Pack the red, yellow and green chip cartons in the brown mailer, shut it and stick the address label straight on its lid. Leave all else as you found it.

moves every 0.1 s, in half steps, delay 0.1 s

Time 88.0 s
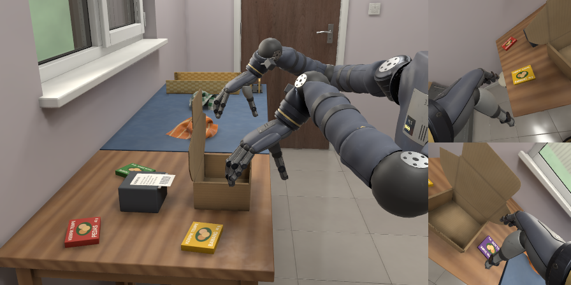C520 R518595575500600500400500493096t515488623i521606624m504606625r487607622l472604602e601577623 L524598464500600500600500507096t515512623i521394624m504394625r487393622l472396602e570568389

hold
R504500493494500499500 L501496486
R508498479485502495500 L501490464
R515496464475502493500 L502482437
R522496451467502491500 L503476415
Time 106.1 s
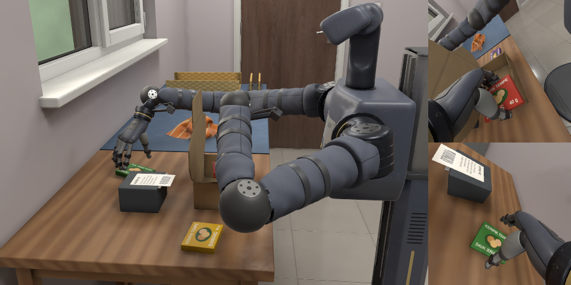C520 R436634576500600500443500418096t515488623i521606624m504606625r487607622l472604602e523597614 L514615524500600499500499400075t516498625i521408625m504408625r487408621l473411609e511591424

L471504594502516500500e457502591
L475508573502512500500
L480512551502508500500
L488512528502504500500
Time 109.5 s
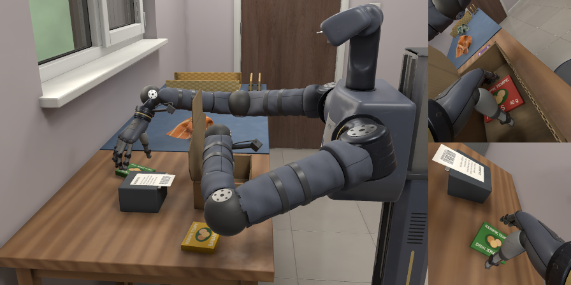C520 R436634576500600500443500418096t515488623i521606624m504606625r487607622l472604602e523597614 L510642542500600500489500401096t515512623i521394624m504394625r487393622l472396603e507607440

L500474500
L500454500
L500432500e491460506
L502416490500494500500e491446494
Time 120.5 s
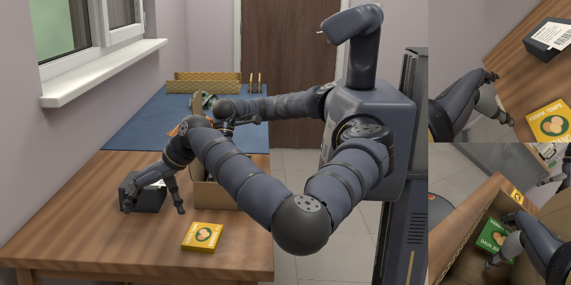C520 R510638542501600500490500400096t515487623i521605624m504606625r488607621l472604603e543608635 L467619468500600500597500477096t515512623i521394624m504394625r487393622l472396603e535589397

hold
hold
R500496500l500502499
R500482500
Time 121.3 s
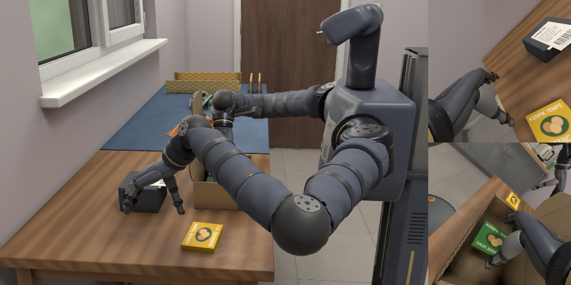C520 R510627542501600500490500400096t515487623i521606624m504606625r488607622l472604602e541603635 L467619468500600500597500477096t515512623i521394624m504394625r487393622l472396603e535589397

R544426535
R544436547
R529448549
R512462541
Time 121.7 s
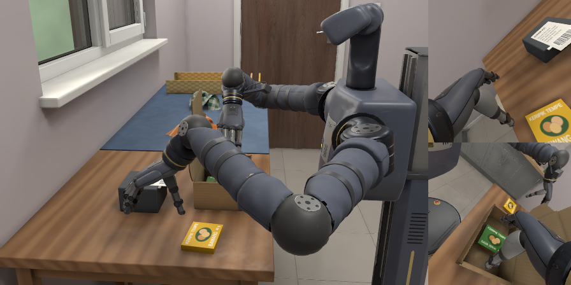C520 R518613551500600500490500400096t515487623i521606624m504606625r488607622l472604602e547595642 L467619468500600500597500477096t515512623i521394624m504394625r487393622l472396603e535589397

R500474531
R496486518
hold
hold
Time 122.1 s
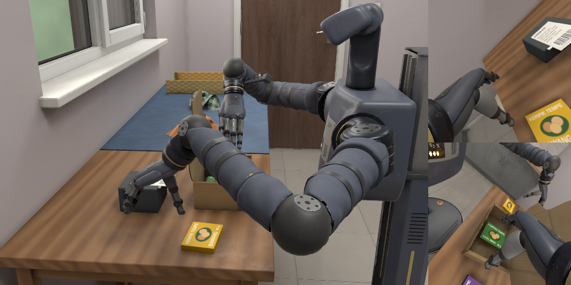C520 R518609555501600500490500400096t515487623i521606624m504606625r488607622l472604602e549594644 L467619468500600500597500477096t515512623i521394624m504394625r487393622l472396603e535589397

hold
B496500500
B484500500
B469500500
B456500500
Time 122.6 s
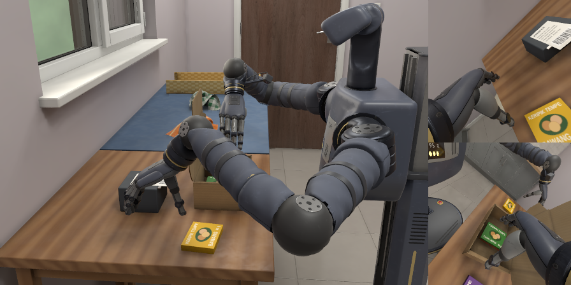C520 R521610555502600500490500400096t515487623i521606624m504606625r488607622l472604602e556594643 L470620468501600500597499477096t515512623i521394624m504394625r487393622l472396603e542589396

L508494500500500502500 B449500500
B448500500
B453500500
B465500500
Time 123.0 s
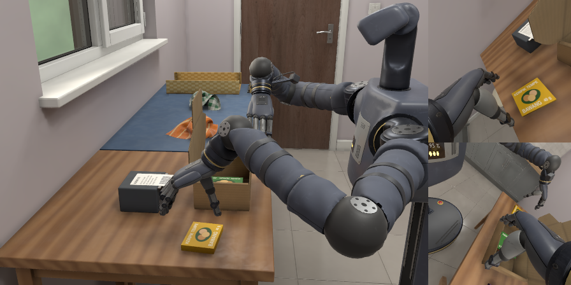C520 R544609552501600500490500400096t515487623i521606624m504606625r488607622l472604602e577594640 L493619465500600500597500477096t515512623i521394624m504394625r487393622l472396603e563589394

B480500499
R494502501
hold
hold
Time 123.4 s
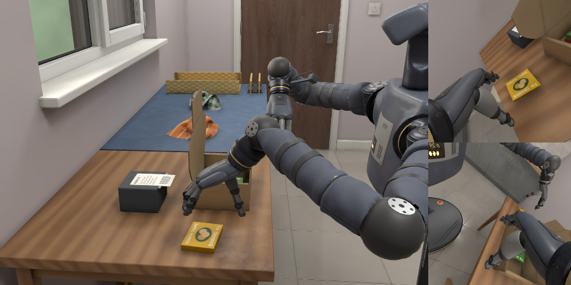C520 R552609552501600500490500400096t515487623i521606624m504606625r488607622l472604602e583594640 L500619465500600500597500477096t515512623i521394624m504394625r487393622l472396603e568589393

hold
hold
hold
hold
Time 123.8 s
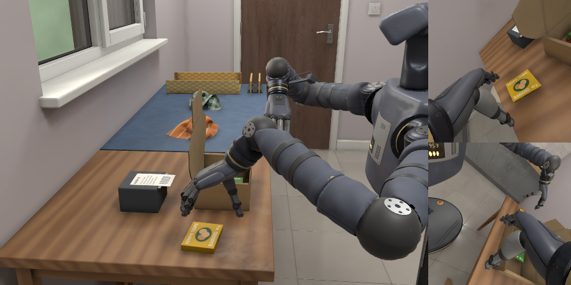C520 R551609552501600500490500400096t515487623i521606624m504606625r488607622l472604602e582594640 L500619465500600500597500477096t515512623i521394624m504394625r487393622l472396603e568589393

R500522500 L495510515
R500542500 L490520531
R500548502 L483530544500498500500
R499540504 L478538551
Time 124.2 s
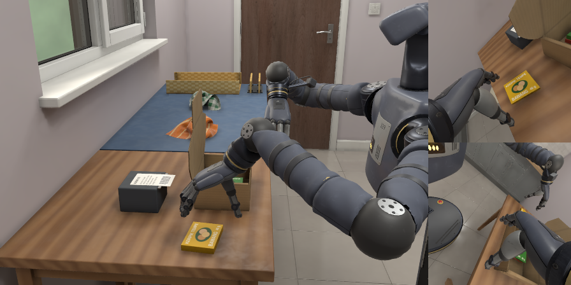C520 R551613552501600500490500400096t515487623i521606624m504606625r488607622l472604602e584596640 L499621468500600500597500477096t515512623i521394624m504394625r487393622l472396603e565590395

R500524502 L480544549
L484544540
L489536526
L493530513
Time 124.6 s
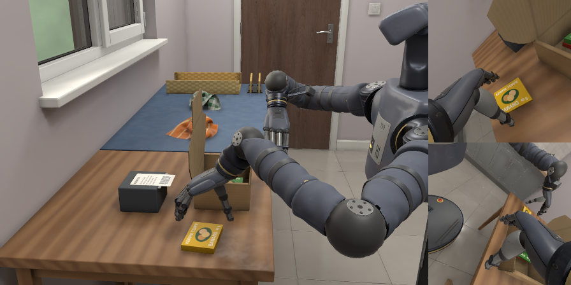C520 R551619552501600500490500400096t515487623i521606624m504606625r488607622l472604602e586599641 L495630478500600500597500478096t515512623i521394624m504394625r487393622l472396603e558594402

L499516506
hold
L500500500
hold
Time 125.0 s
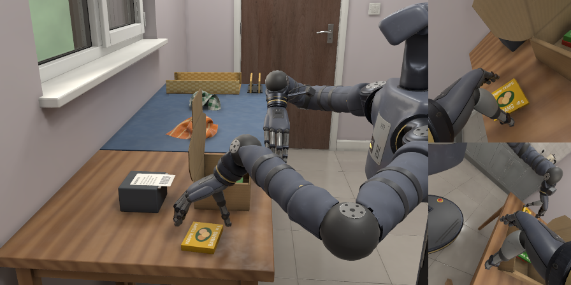C520 R551619552501600500490500400096t515487623i521606624m504606625r488607622l472604602e586599641 L494634480500600500597500478096t515512623i521394624m504394625r487393622l472396603e557596404

L500502500
L500512502
L499524504
L499532504500498500500
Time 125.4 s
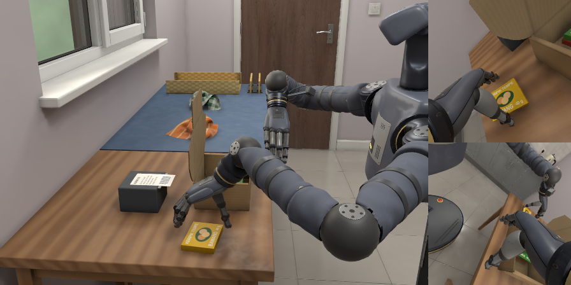C520 R551619552501600500490500400096t515487623i521606624m504606625r488607622l472604602e586599641 L494637480500600500597500478096t515512623i521394624m504394625r487393622l472396603e557597404

L500534502
L500528500
L502518500
L502510500
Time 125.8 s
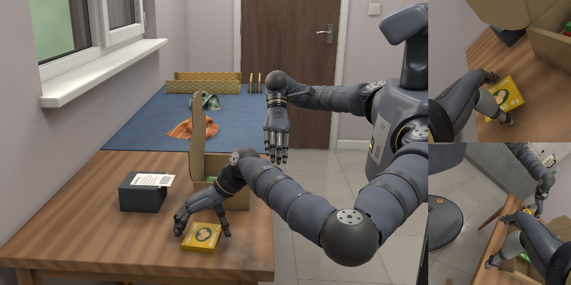C520 R551619552501600500490500400096t515487623i521606624m504606625r488607622l472604602e586599641 L493643480500600500598500479096t515512623i521394624m504394625r487393622l472396603e557600404

hold
hold
hold
Lt500487501i500508501m500508500r500508500l500507503
Lt500483501i500512501m500512500r500512500l501509505
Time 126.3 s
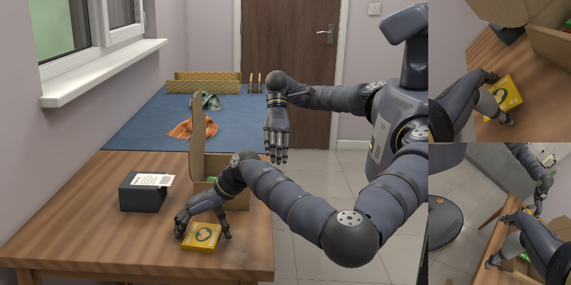C520 R551619552501600500490500400096t515487623i521606624m504606625r488607622l472604602e586599641 L494643480500600500598500479096t515509624i521397625m504396625r487395622l472398604e557600404

Lt500485501i500513501m500512500r500512500l501510505
Lt500495500i500510500m500512500r500511500l500505502
Lt500497500i500501500m500499500r500505500l500502501
Lt500491501i500501501r501500500
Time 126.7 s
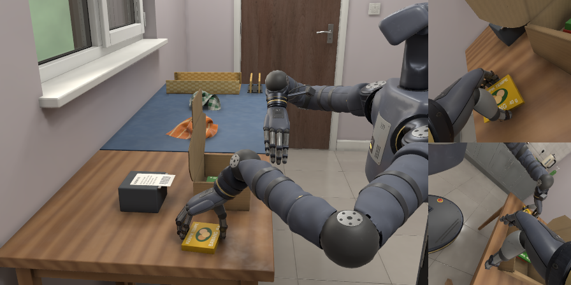C520 R551619552501600500490500400096t515487623i521606624m504606625r488607622l472604602e586599641 L494643480500600500598500479077t516500624i521408625m504408626r487409622l473409609e557600404

Lt500484501i500502501m500497500r501500500
Li500505501m500502500r500501500
Li500507501r500502500
Lt499489500
L500490500
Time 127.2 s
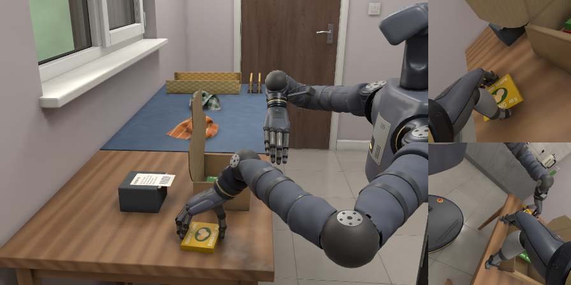C520 R551619552501600500490500400096t515487623i521606624m504606625r488607622l472604602e586599641 L494643480500600500598500479076t516495625i521405626m504405626r488405621l473408608e557600404

L500474500e496482499
L507456505500506500500
L520438512500516500500
L538426522500532500500
